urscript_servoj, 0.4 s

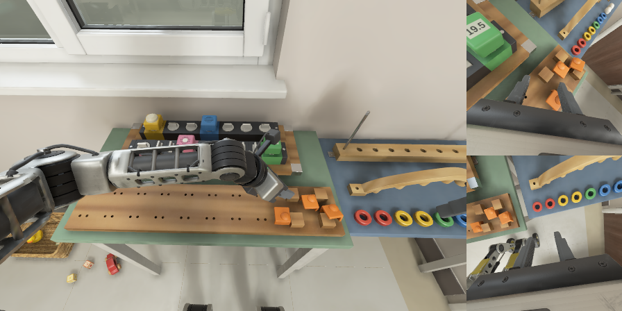R joints 88 109 -92 138 -98 78 -151, 268 -391 206, 17 -1 -98, 0 -100 1, 40. L joints 54 19 -85 105 45 -52 29, 377 -111 95, 21 -61 -76, -86 -49 15, 56. Torso joints 454. Base. Head 2 52. Camera 116 2 540, 62 2 -78, 3 -100 0
servoj([1.5344, 1.9083, -1.6107, 2.4054, -1.7073, 1.3628, -2.6364]) # right
rq_move(163) # right
servoj([0.9346, 0.3350, -1.4783, 1.8269, 0.7792, -0.9103, 0.5129]) # left
rq_move(125) # left
set_torso([0.454])
set_base([0.000, 0.000, 0.0000])
set_head([0.0272, 0.8998])

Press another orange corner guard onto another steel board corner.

servoj([1.0409, 0.1163, -1.6185, 1.5743, 1.0043, -0.7410, 0.0587]) # left
set_base([0.000, 0.000, 0.0002])
